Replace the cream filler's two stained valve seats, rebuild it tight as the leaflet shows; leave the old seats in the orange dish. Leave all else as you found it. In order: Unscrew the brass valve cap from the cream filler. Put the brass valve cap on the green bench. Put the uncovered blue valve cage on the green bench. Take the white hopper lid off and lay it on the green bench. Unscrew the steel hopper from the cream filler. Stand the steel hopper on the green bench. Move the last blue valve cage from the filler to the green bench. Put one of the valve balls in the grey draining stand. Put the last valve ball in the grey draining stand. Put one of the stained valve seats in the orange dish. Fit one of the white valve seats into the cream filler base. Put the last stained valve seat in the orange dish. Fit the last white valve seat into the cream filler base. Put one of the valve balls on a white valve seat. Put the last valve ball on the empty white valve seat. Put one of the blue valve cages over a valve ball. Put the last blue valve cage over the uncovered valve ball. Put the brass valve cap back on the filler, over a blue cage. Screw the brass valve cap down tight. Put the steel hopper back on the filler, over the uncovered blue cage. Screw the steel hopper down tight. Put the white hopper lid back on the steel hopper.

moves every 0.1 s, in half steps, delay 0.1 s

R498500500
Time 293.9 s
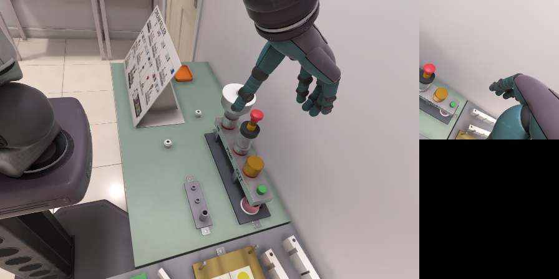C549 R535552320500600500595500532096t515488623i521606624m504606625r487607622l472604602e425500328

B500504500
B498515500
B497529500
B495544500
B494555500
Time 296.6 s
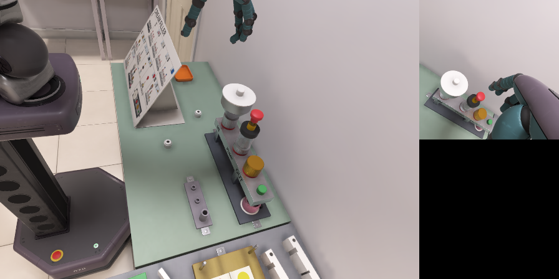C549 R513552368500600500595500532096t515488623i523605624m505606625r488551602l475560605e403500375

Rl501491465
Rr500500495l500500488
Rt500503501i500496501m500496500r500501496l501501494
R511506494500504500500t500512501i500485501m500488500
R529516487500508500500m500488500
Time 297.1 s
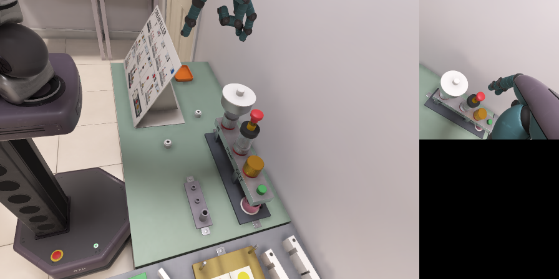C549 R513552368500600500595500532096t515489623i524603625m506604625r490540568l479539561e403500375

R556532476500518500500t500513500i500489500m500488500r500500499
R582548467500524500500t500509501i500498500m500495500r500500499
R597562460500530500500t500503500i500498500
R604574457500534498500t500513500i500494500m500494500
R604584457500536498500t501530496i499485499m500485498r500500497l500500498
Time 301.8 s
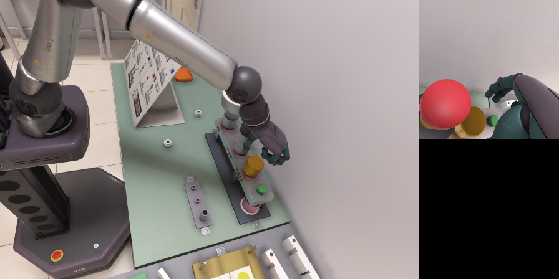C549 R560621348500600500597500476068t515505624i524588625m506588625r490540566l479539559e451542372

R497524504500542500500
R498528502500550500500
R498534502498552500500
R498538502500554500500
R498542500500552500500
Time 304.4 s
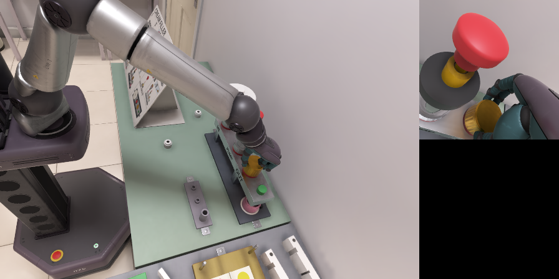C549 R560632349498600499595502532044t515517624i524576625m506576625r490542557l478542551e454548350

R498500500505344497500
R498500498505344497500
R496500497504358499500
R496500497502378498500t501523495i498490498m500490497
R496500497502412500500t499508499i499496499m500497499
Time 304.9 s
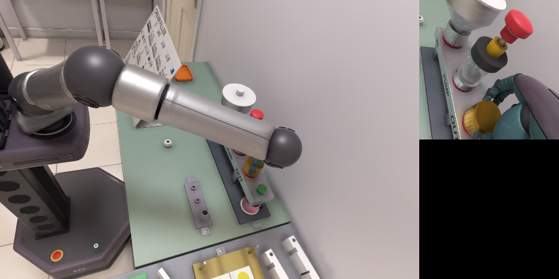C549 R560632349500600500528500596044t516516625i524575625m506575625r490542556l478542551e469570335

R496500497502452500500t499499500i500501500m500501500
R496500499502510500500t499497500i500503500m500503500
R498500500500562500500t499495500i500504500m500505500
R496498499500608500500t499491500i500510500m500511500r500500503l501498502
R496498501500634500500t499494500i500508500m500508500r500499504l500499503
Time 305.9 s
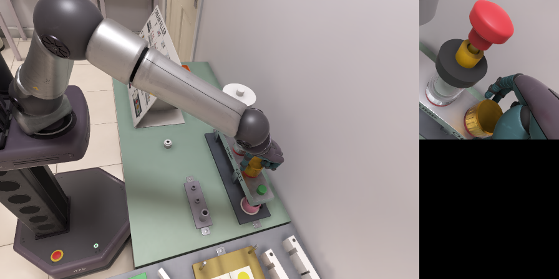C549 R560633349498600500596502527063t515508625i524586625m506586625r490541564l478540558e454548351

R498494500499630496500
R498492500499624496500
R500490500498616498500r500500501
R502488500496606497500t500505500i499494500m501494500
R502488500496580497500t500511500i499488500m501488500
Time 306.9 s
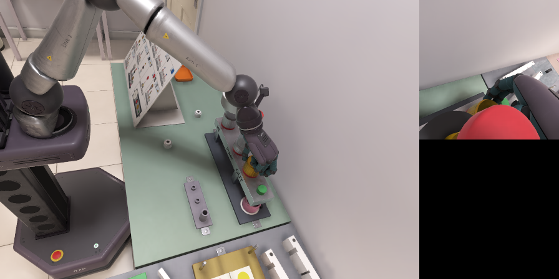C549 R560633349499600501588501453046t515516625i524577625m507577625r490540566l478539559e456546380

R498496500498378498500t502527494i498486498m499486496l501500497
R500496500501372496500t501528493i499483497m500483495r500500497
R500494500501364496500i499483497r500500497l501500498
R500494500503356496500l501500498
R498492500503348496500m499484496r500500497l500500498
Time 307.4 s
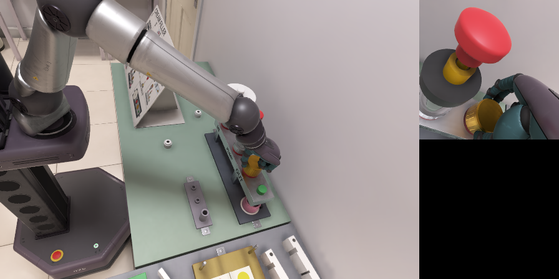C549 R560633349498600499594502534044t515517624i524576625m507577625r490540561l479539555e454549349

R498492500505344497500
R498494500505346497500i498486497m499485496r500501497l500500498
R496494497505360497500
R496494497504380499500t501521496i499490498m500490497
R496494497502416498500t499506499i500497499m500497499r500499501l500500501
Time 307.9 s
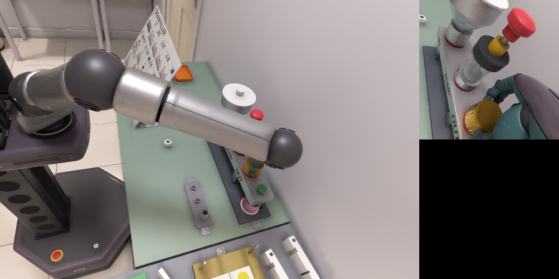C549 R560633349500600500527500596044t516516625i523575625m506575626r490541558l479540553e470571334

R496494499502450500500t499498500i500501500m500501500
R496494499500476500500t498496500i500503500m500503500
R498496500500490500500t499494500i500504500m500505500r500500501
R498498502t499491500i500509500m500510500r500500502l500500502
Rt500495500m500508500l501500504
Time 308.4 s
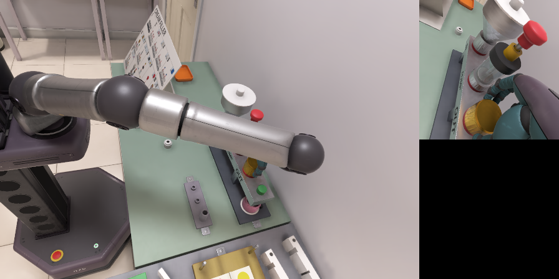C549 R560632348500600500505500600057t515510625i524581625m506582626r490540560l478539554e476579336

Ri500504500m500504500r500500502
Rr500500502l501500504
Rt500501500r500500502l500500502
Rr500500502
Rr500500502l500500501
R498498502r500500502
hold
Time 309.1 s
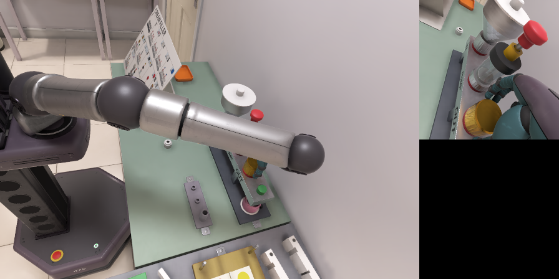C549 R560632349500600500505500600063t515508625i524585625m506586626r490540565l479539560e476579336

Rr500501501
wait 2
R498498502500536500500
R498498502500574500500
R496496501500614500500
R494496501500638500500e391364524
R496498501500650500500
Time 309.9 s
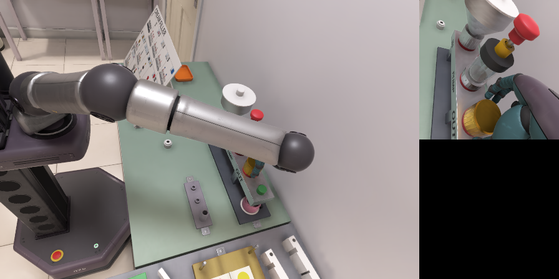C549 R560632349499600500540500592063t515508625i524585625m506586626r490540566l479539560e464565335

R496500499500656500500
R496500497500652498500
R494498497498644498500
R496496497499636496500
R496494499499628496500
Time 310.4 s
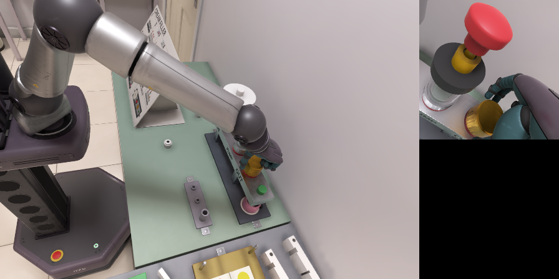C549 R560633349498600500598502518063t515508625i524585625m506586626r490540566l479539560e454546357

R498492500499624496500
R500490500498618498500
R502488500496608497500t500505500i500494500m500494500
R502488500496580497500t500511500i500488500m500488500
R500490500496546497500t500511500i500488500m501488500
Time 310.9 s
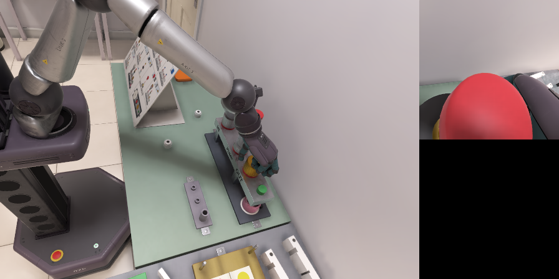C549 R560633349499600502582502444058t515510625i524583625m506583626r490540566l479539560e457547385

R498494500498490500500t500510500i500490500
R496498499498440500500t500503499i499498499m500497498
R496498499500402500500t501514498i499493499m499492497r500500498l500500498
R498498500498386498500t501524494i498488497m499487495r500500497
R498496500498378498500t501526494i498485497m500486496l501500497
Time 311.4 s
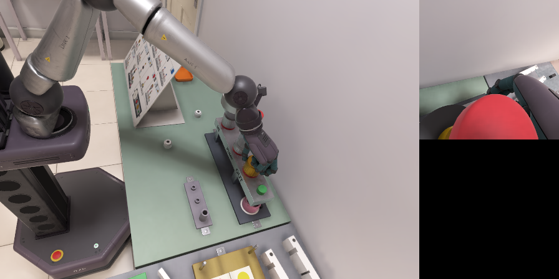C549 R560633349499600501591502459045t516517624i524577625m506578625r490540565l479539559e455545374

R498494502499372496500t501527493i498483497m500483496r500500497
R500494500501364496500r500500497l501501497
R500494500503354496500
R500492500505348497500t501528493r500500497l500500498
R498492500505342497500i499485497m501485496l500500498
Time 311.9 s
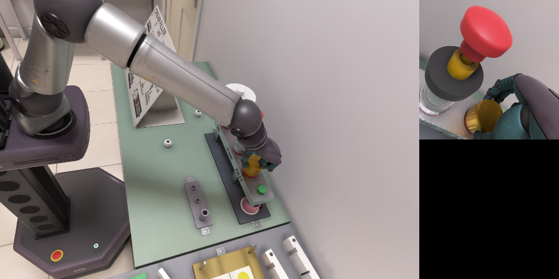C549 R560633349498600499591502542044t516517624i524575625m505576625r490540560l479540555e456552343

R498494500505344497500i499486497m501486496r500501497l500500498
R496494497505358497500
R496494499505380497500t500521495i499491498m500490497r500500499l500500499
R496494499502416498500t499506499i499497499m500497499r500499501l500500501
R496494499502458498500t499498500i499501500m499501500
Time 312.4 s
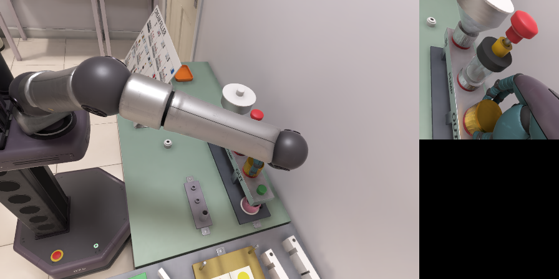C549 R560633349500600500520500598044t516516624i525575625m506576626r491541558l479540553e473575335

R498494500500516498500t499496500i499503500m499503500
R498494502500568500500t499495500i500505500m500505500r500500501
R498496502500610500500t499491500i500510500m500510500r500500503l501499502
R496498501500636500500t499494500m501507500r500500504l500499504
R496500501500650500500t500497500i500505500r500499503
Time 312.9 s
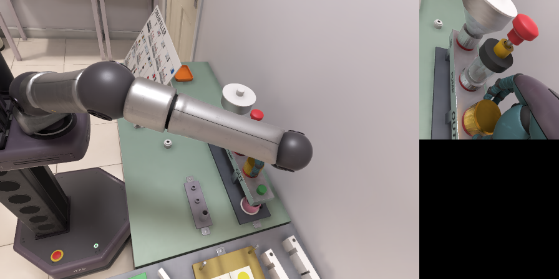C549 R560632349499600500542501591060t515508625i524583625m506584626r491540560l479540555e464564335

R494500499500654498500t500501500r499500502l500500503
R496500499500650498500i500499500r499500502
R496498497500642498500l500500502
R496496497499634496500r500500502
R498494498499628496500r500500502
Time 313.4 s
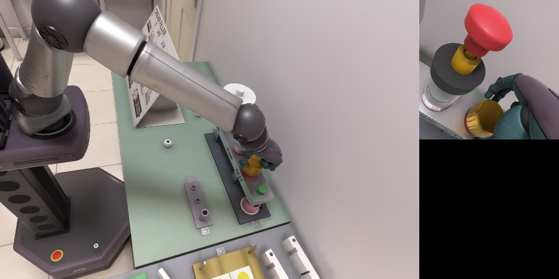C549 R560633349498600501599502516063t515508625i524586625m506585626r490540564l478539559e453546356

R498492500499624496500
R500490500498618498500l501500500
R502488500496606497500t500506500i500493500m500493500
R502488500496578497500t500511500i500488500m500488500
R500490500494548497500t500511500i500488500m500488500
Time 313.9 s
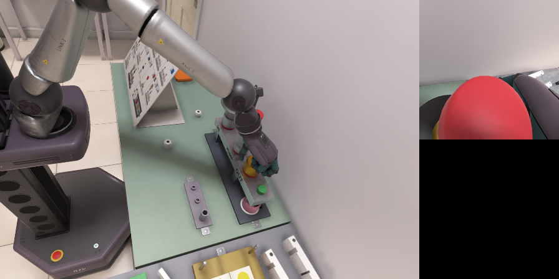C549 R560633349499600502582502443057t515510625i524582625m506582626r490540566l479539560e457547385

R498492500496524497500t500510500i500493500m500494500
R498496500498510500500t500504499i499498499m500496498
R498496502t501515497i498493498m499491496r500501498l500500498
Rt502525494i498487497m499486495r500500497
Rt503527494i498486498m499485496l501500497
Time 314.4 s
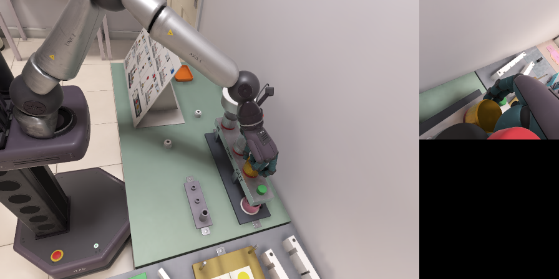C549 R560632349500600501572500431046t515516624i524577625m506577625r490540565l479539559e458549389

Rt503528493i499484497m500483495r500500497
Rr500500497l501501497
hold
R498496500500476500500t502528493r500500497l500500498
R498498500500442500500l500500498
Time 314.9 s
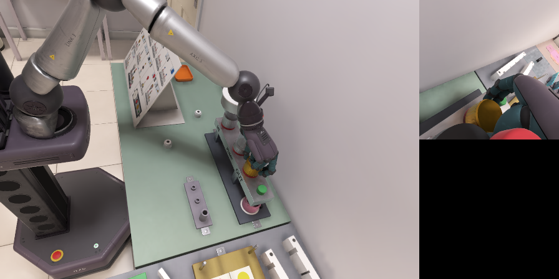C549 R560632349500600500572500431044t515517624i524576625m507577625r490540561l479540555e458548389

R496498499500408500500r500501497l500500498
R496498499500390500500
R496498499500382498500l500501498
R498498502500374498500
R498496502502368498500r500501499
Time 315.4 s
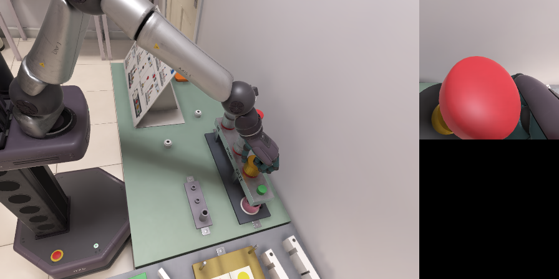C549 R560632349498600500599501484044t515517624i524576625m507577625r490541557l479541552e453545363

R498496502503360496500
R498496500505352497500
R498496500505346497500m499484496r499501499l500501499
R498496500505344497500
R498496500505354497500
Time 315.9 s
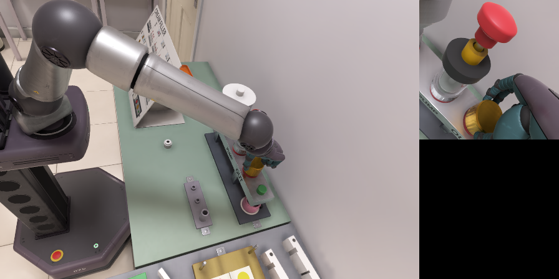C549 R560632349499600499572501570044t515516624i524574625m506575625r490542556l478541551e460560336

R496496497504370499500t501527494i498488498m500488497r500501500
R496496499502402500500t499513498i499495499m500495498
R496498499502438500500t498500500i500501500m500501500r500499500
R496498499500494500500t498497500i500502500m500503500r500499500
R498496502500548500500t498495500i500503500m500504500
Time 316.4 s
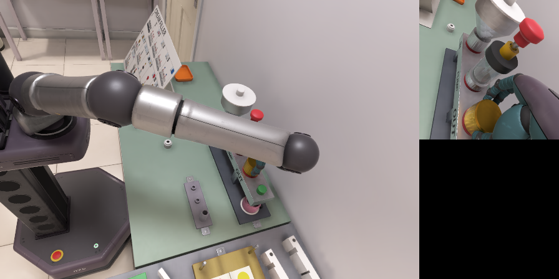C549 R560632349501600500509500600047t517514625i524577625m506576626r490542556l478542551e474577335

R496498501500596502500t498491499i500509500m500510499r500499502l501498502
R496498501500628502500t499493500i500510500m500508500r500499506l501497503
R496500501502646500500t499497500i500506500m500505500r500499505l500499504
R496500501500656500500m500501500l500499503
R494502499500654500500t500502500r500500502l500500502
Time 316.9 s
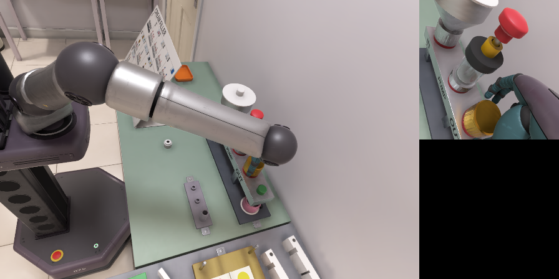C549 R560632349499600500568501574065t515506624i524586625m506586626r490540561l478540554e458557338

R494500499500646498500r500500502l500501503
R494498497500638498500r500500502l500501503
R496496497499632496500r500500502
R498492498498626498500r500500502
R500490500499620496500r500500502
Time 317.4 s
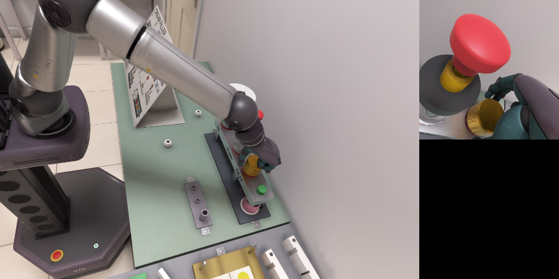C549 R559633349498600501599502489063t515508624i524586625m506586625r490540564l478540558e454544366

R500488500496612497500t500502500i500497500m500498500r500500502l501499502
R500488500496590497500t500512500i500488500m500488500
R500490500496560497500t500512500i500488500
R500494500496508497500t500511500i499488500m500488500
R498498500498454500500t500499500i499499500m500499499
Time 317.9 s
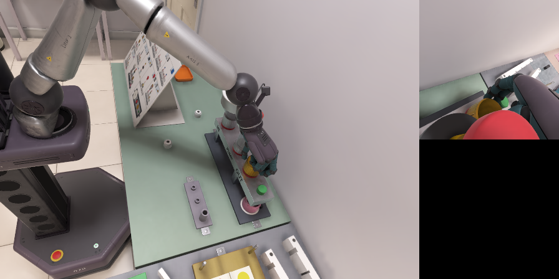C549 R560632349500600501575501434047t515516625i525577626m506578626r490540566l479539560e457548387

R498498500500412500500t501511498i499495499m500494498r500500498l500500498
R496498499500390500500t502522495i499490498m500489496r500500497
R498498500500380498500t502527493i499486497m500486496l501500497
R498496502498372498500t501525494r500500497
R500496502501366496500t501527493i498483497m500484496r500500497l501501497
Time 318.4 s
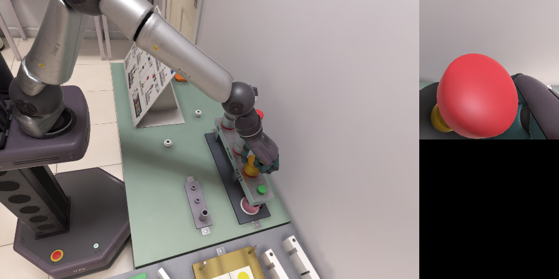C549 R560633349498600500599502485044t516518624i524577625m506578625r490540564l479539557e453545362

R500494502501358496500i498484497
R500494500503350496500r500500497l500500498
R500494500505344497500t502528493r500500497l500500498
R498494500505344497500
R498494500505354497500i498487497m500487496r500501497l500501498
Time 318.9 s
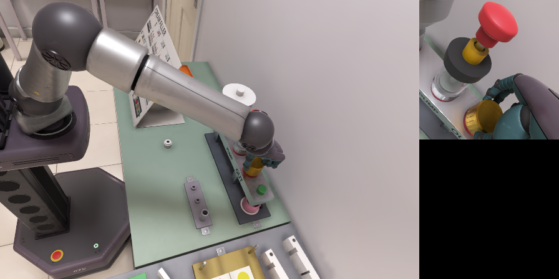C549 R560632349499600499570502571044t515516624i524575625m506575625r490540559l479540554e461561336

R496496499505372497500t501526494i498489498m500489497r500501498
R496496499504406499500t500511499i499495500m500495499r499500500
R496496499502440500500t499499500i500501500m500501500r500499502l500499501
Rt499497500i500502500m500503500
R498496502500486500500t499495500i500504500m500504500
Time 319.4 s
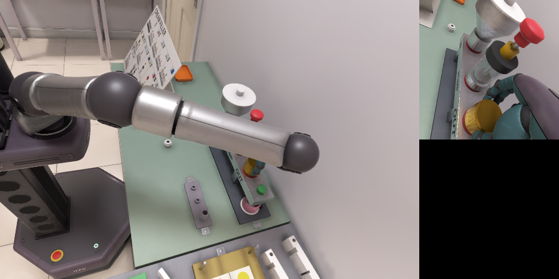C549 R560632349500600500508500600047t517515625i524577626m506577626r490540559l478540553e475578335

Rt499491500i500509500m500510500r500500502l500500502
R498498502t499493500i500509500r500501504
Rt499497500i500505500m501505500
Rr500500502l500500502
R498498502500502500500r500500502
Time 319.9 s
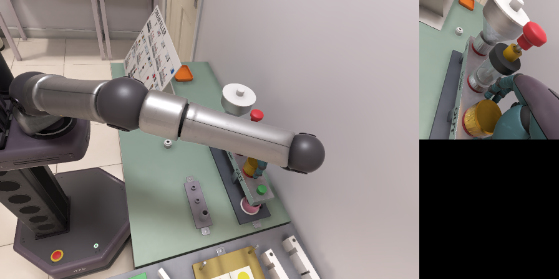C549 R560632349500600500505500600064t515507625i524586626m506586626r490540563l478540555e476579336

R498498502500530500500r500500502
R498498502500566500500l500500502
R496496499500606500500r500500502
R496496499500632500500
R496498501500648500500l501499502
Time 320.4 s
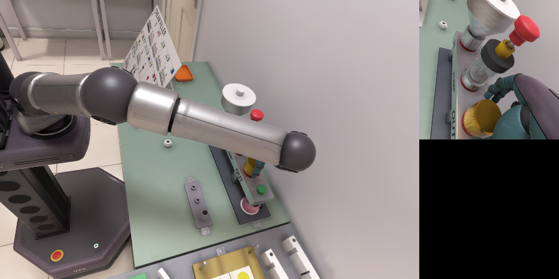C549 R560632349500600500537500593063t515508625i524585626m507586626r490540565l478540558e465566334

R496500501500654500500
R494500499500652498500
R494498497498646498500
R496496497499638496500
R498494498499630496500
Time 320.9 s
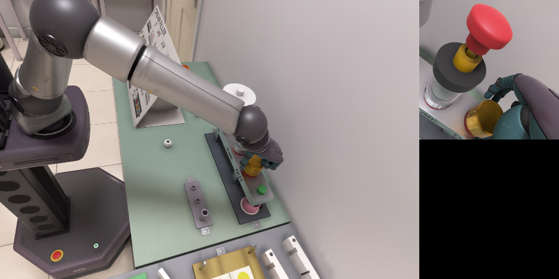C549 R560633349498600500598502521063t515508625i524585626m507586626r490540566l479539560e453547354

R498492500499624496500
R500490500499618496500
R500488500496610497500t500503500i500497500m500496500
R500488500496586497500t500511500i500489500m500488500
R500490500496556497500i500489500m500488500
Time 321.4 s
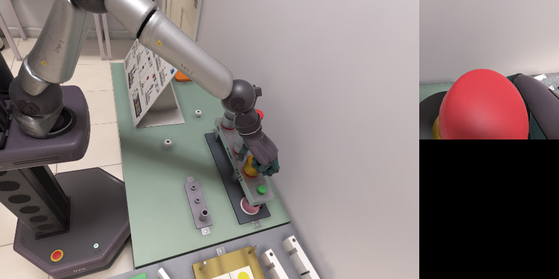C549 R559633349499600502584502446060t515509625i524584626m507584626r490540566l479539560e457546383

R500494500496502499500t500510500i500488500m500488500
R498498500498448500500t500500499i499498500m500498499
R498498500500408500500t501511498i498493498m499493497r500500498l500501498
R496498501500388500500t502523495i498489497m499489496r500500497l500500497
R498496502500378498500t502528494i499485497m499486496l501500497
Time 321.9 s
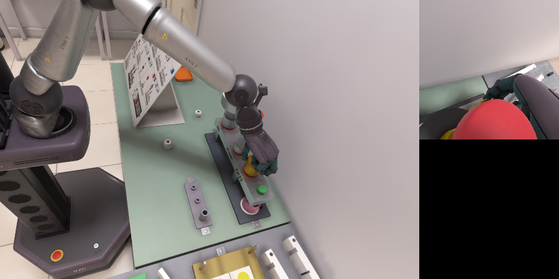C549 R560633349499600501590501457046t515516624i524577625m506577625r490540565l479539559e455545374

R498494502498372498500t501526494r500500497l501500497
R498494502501366496500t501527493i498483497m500484496r500500497
R500494502501358496500l500500498
R500492500503350496500i498484497r500500497l500500498
R500492500505344497500
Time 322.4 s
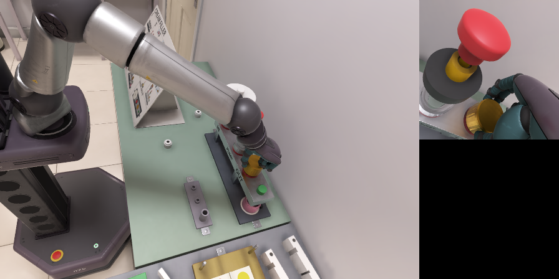C549 R560633349498600499592502538044t515517624i524576625m505576625r491540561l479539555e455552343

R498492500505342497500t502529493m501486496r499500497l500501498
R496494497505356497500
R496494497505374497500t501524495i499489498m501490497
R496494499502410498500t500509499i499496499m500496499r501500500
Rt499499500i500501500m499501500r501500501l500499501
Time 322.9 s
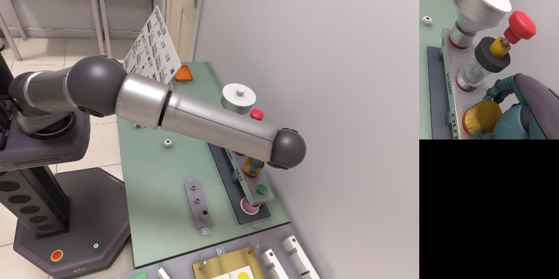C549 R560632349500600500523500597045t516516624i524575625m506575625r490540558l479540552e472575334

R496494499502504500500t499497500i499503500m499503500
R498494502502556500500t499495500i500504500m499504500
R498496502500604500500t499491500i500509500m500510500r500500502l500500502
R496498501500632500500t499494500m501508500
R496500501500648500500t500497500i500505500r499501505l500501504
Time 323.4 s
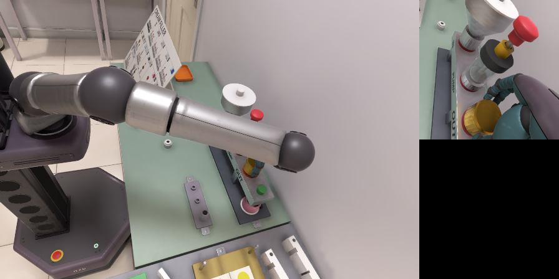C549 R560632349500600500539500592059t515508625i524583625m505583626r491540560l478539554e464566333

R496500499500654500500t500501500l500500503
R496500497500652498500l500500503
R496498497498646498500r500500502
R496496497499636496500r500500502l501500502
R496494499499630496500
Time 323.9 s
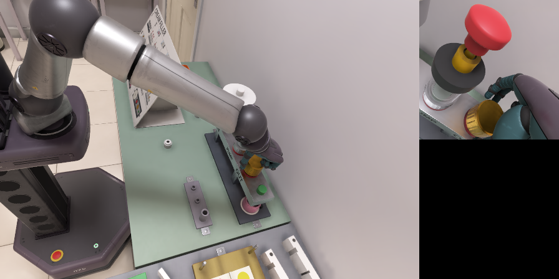C549 R560633349498600500598502519063t515508624i524586625m506586626r490540565l478540558e453546354

R498492500499624496500r500500501
R500490500498618498500
R500488498496610497500t500504500i500495500m500495500
R500488498496584497500t500512500i500488500m500488500
R500488500494554497500i500488500m500488500
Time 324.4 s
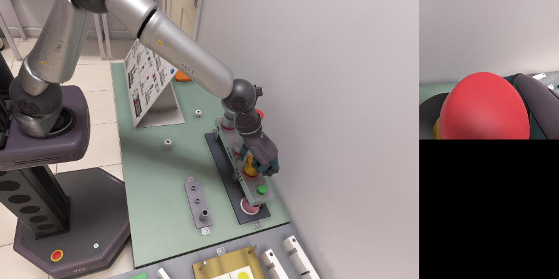C549 R559633349499600502583502445059t515510625i524583625m506583626r490540566l479540559e457547383

R500492500496528497500t500511500i500489500m500489500
Rt500502500i499498500m500497499
Rt502513498i499494499m500493497r500500498l500500498
Rt503524494i498489497m500488495r500500497
Rt503528493i498486497m499486495l500500497
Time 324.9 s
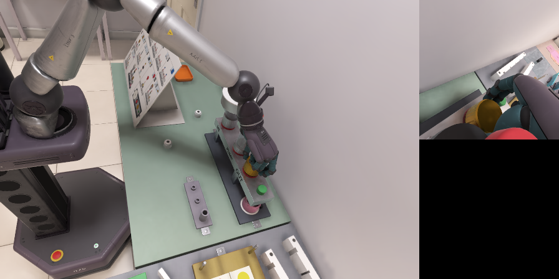C549 R560632349500600501572500431046t515517625i524577626m506578626r490540565l479540559e458548388

Rt503529492i498483496m499482495r500500497
Rr500500497l501501498
Rm500483495l501501498
R498494500i498484497r500500497l501501498
R498492498
